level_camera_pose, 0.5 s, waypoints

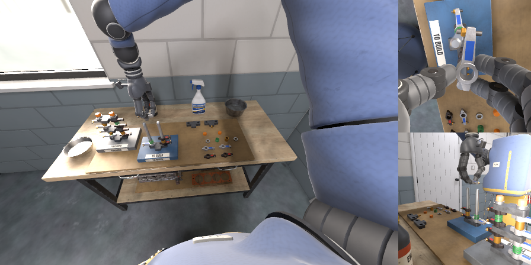R -241 385 498, 0 100 -1, 8 1 100, 16, tips 0 -20 176, 15 20 178, -15 17 178. Base. Head -15 45. Camera 656, 0 72 70, 100 0 0
R440596374500600499508501600016t500500500i500500500m500500500 B500500500 E500500

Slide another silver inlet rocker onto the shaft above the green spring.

R435596376499600499488501599001t500510497i500490497m500493498
